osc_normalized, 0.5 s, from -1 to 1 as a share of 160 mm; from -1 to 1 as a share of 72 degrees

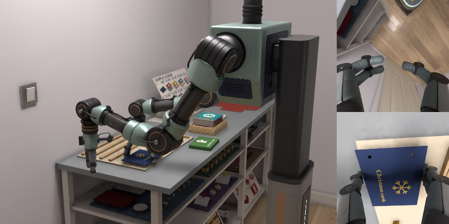R 592 -109 25, 0 0 -100, 100 5 0, 123, tips 0 -72 146, 12 68 147, -12 69 147. L 549 258 112, 0 0 -100, -70 72 0, 35, tips 0 27 130, 12 -25 130, -12 -25 131. Base. Camera -459 1395 741, 50 -83 -26, -86 -51 0

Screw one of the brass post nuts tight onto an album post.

[0.008, -0.018, 0.141, 0.000, 0.000, 0.000, -0.72, 0.000, 0.000, 0.000, 0.000, 0.000, 0.000, 0.000, 0.000, 0.000, 0.024, -0.073, -0.032, -0.001, 0.001, 0.062, 0.45, 0.000, 0.000, 0.000, 0.000, 0.000, 0.000, 0.000, 0.000, 0.000, 0.000, 0.000, 0.000]
